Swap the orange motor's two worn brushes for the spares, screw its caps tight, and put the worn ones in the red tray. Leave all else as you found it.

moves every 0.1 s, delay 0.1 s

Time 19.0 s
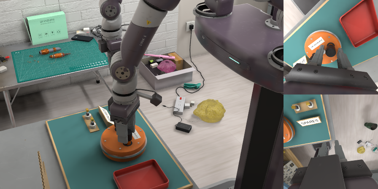C534 R476658516501600500460500592026e503536520 L489673445501600500444501417042e528556444

L501500499499557501500
L501499500500557500500
L502499500500557499500
L501499499500557500500
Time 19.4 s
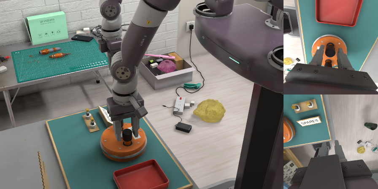C534 R476658516501600500461500592026e503536520 L489673445500600500401500486042e527556445

L501499499500558501500
L501499500500557501500
L502500500499557500500
L501500500499557500500
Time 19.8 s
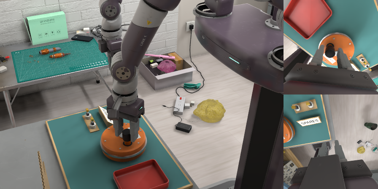C534 R476658516501600500461500592026e503536520 L489673445500600500424500565042e528556445

L501499500500557500500
L501499500500549500460
L501499499500527500460
L501499500500508501473
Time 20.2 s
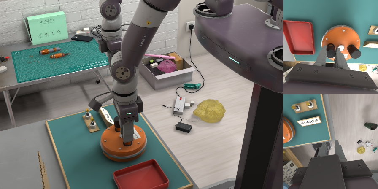C534 R476658515501600500460500592026e503536520 L490673445500600500479500598027e528556444

hold
L501499500500491500500
L501499500500468500500
L501499500500448500500
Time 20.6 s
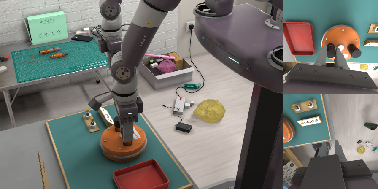C534 R476658516501600500460500592026e503536520 L490673445500600500460500592027e528556444

L501499500500440500500
L501499501500438500500
L500499501500438500500
L500499501501438500500
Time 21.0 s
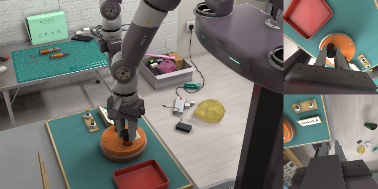C534 R476658515501600500460500592026e503536520 L490673445500600500404500527027e528556445

L500498501501439501500
L500498501500438501500
L499498501500438500500
L499498501501439501500
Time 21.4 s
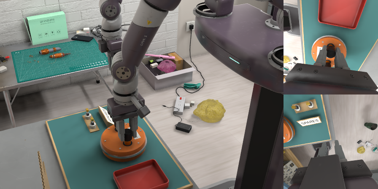C534 R476658516501600500460500592026e503536520 L490673445501600500419500441027e528556445

L499498501501439501500
L499498501500439501500
L499498501500438501500
L498498500501438501500
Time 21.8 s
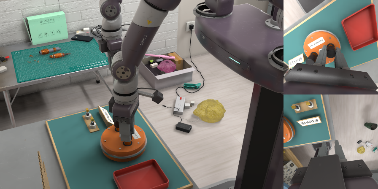C534 R476658516501600500461500592026e503536520 L490673445501600500496500400027e528556445

L498498500500439501500
L498498500500439501500
L499497500500438501500
L499497500500438501500
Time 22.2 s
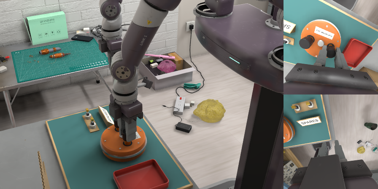C534 R476658516501600500461500592026e503536520 L490673445501600500575499434027e528556445

L499497499500438501500
L499497499500438501500
L499497499500438501500
L499497499500438501500
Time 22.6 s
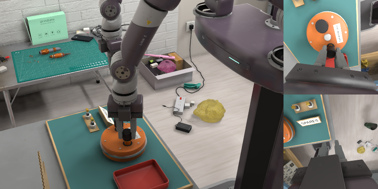C534 R476658516501600500461500592026e503536520 L490673446501600500598499518027e528556444

L500497499500438501500
L500497499499438501500
L500497499499438501500
L500497499500447501500
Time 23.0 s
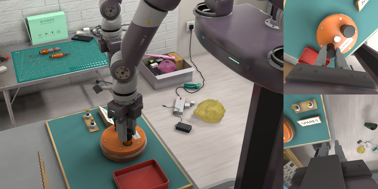C534 R476658516501600500461500592026e503536520 L490673445501600500546499589027e528556444

L501497500500471501500
hold
L501497500
hold
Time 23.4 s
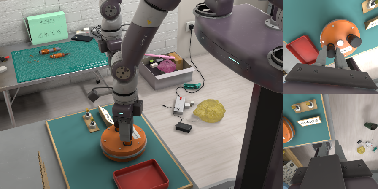C534 R476658516501600500460500592026e503536520 L490673445500600500523500597027e528556444

L501499500500500500500
hold
hold
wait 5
L501499500500500500510
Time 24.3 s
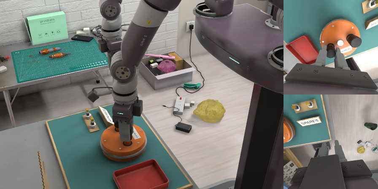C534 R476658516501600500461500592026e503536520 L490673445500600500523500597027e528556444

L501499500500500500509
L501499500500503500505
L501499499500522501500
L501498499500545501500
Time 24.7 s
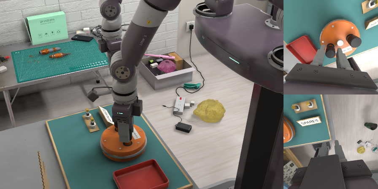C534 R476658516501600500461500592026e503536520 L489673445500600500528500596042e528556444

L502498500499557500500
L502499500499560500500
L501499500500561500500
L501499499500560500500
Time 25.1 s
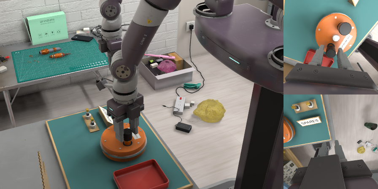C534 R476658516501600500461500592026e503536520 L490672445500600500589500545042e528556445

L501500499500559500500
L501500500500560500500
L501499500500560500500
L501499500500558500460
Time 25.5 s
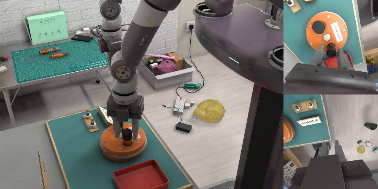C534 R476658516501600500460500592026e503536520 L489672445500600500592500461042e528556444

L501500500500539500460
L500500500500516501473
hold
L500499500500497500500
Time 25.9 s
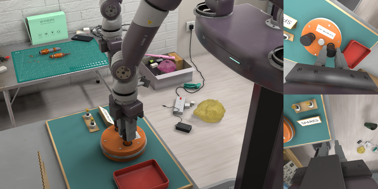C534 R476658516501600500460500592026e503536520 L490672445500600500565500424027e528556444

L500499500500477500500
L500499500500454501500
L500499500500441501500
L500499500500439500500
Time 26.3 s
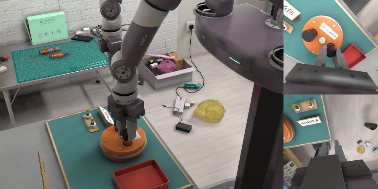C534 R476658516501600500460500592026e503536520 L490672445500600500591500458027e528556444

L500498500500439500500
L500498500500439501500
L500498500500439501500
L500498500500439500500
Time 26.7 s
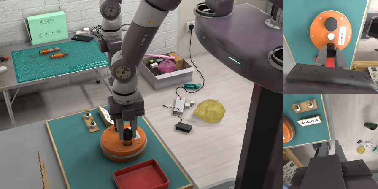C534 R476658516501600500461500592026e503536520 L490672445500600500590500544027e528556445

L500498500500439501500
L500498500500443501500
L500498500500462501500
L500499500500484500500
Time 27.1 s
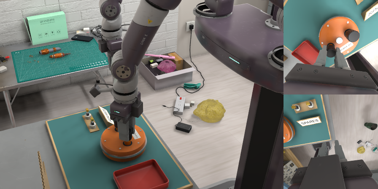C534 R476658516501600500461500592026e503536520 L490672445500600500528500596027e528556445

L500499500
hold
R502499499 L500498500
R503499490 L500489500
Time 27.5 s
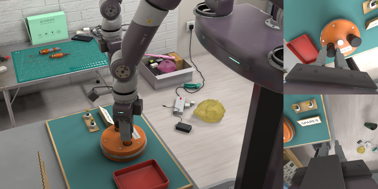C534 R476658515501600500461500592026e503536520 L490672445501600500521500598027e528556445

R505500478 L500478499
R507500465500499501500 L505471495500500500500
R510500455 L509468489500499500500
R511500449 L518476477500497500500
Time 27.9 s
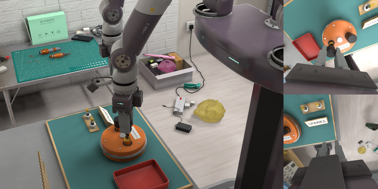C534 R478658502500600500460500592026e505537511 L491661443500600500520500598027e533547443

R511501447 L526488465500496500500
R511501447 L530496457500495499500
R510501447 L531497455500494499500
R510501447 L531497456500494499500
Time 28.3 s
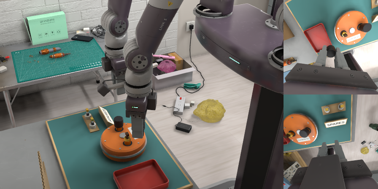C534 R482659480500600501460499592026e509540497 L501658427500600501513499599027e539541433

R510501448 L532497457499494499500
R511501448 L531497456499494500500
R510501448 L531497456499494500500
R510503451 L531498456499494499500
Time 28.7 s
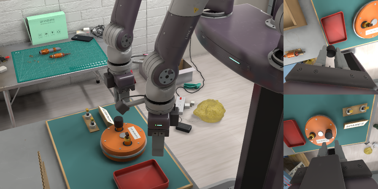C534 R486660458500600501460499592026e514544485 L514657409499600501504499600027e546537422

R509507455 L531497456499495499500
R506512470 L530497459499495499500
R503515485 L528497462499495499500
R501510496 L521498471499496500500
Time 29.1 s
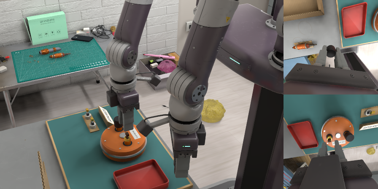C534 R489664444500600501460500592026e516552477 L526656391500600501496499600027e553536411

L515498480499497500500
L508498490
hold
L501499500
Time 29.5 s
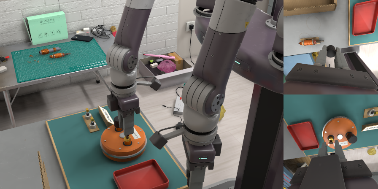C534 R488665444500600500460500592026e516553477 L529655385500600500494500600027e556536408

hold
hold
R501500501
hold
L501498503
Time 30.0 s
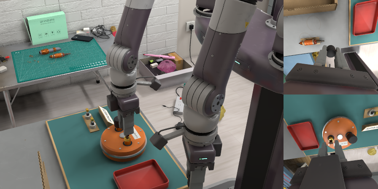C534 R488665444500600500460500592026e516553476 L530655385500600500494500600027e556536407

hold
hold
L500499501
hold
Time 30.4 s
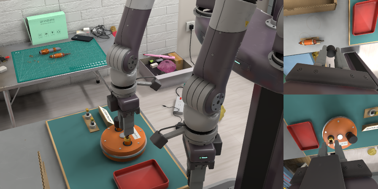C534 R488665444500600500460500592026e516553477 L530655385500600500494500600027e556536408

R501502501
R501508502
R501513502
R501513502
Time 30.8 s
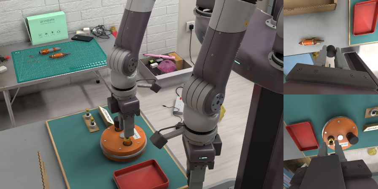C534 R489669444500600500460500592026e515555476 L530655385500600500494500600027e556536408

R501510501
hold
hold
R501499501500500500474
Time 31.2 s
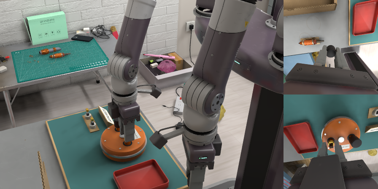C534 R489671444500600500460500592026e515557475 L529655385500600500494500600027e556536408

hold
hold
hold
R500499501
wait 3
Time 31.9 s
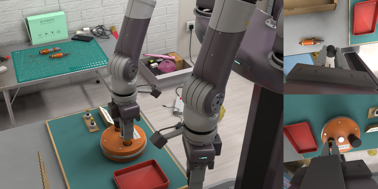C534 R489671444500600500460500592011e515557475 L530655385500600500494500600027e556536408

hold
R500499502
hold
R500499502
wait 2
R500493502
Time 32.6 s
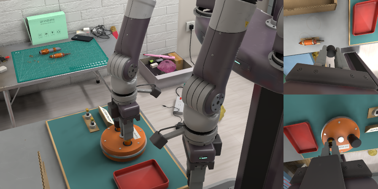C534 R489671444501600500460500592011e514557475 L530655385500600500494500600027e556536408

R500486501
R501479500
R502475495
R508481480
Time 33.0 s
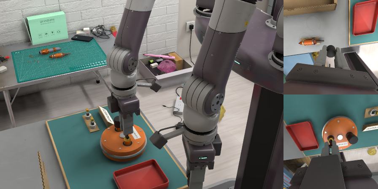C534 R489664443500600500460500592011e516552477 L529655385500600500494500600027e556536408

R513491464
R515501456
R515508456
R512519468
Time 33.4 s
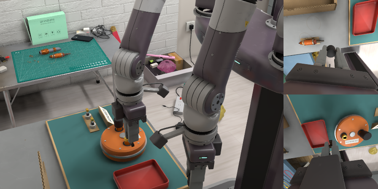C534 R494663426501600501460499592011e521558469 L530655385500600500494500600027e556536408

R508528481
R503527492
R501521498499501501500
R500511501
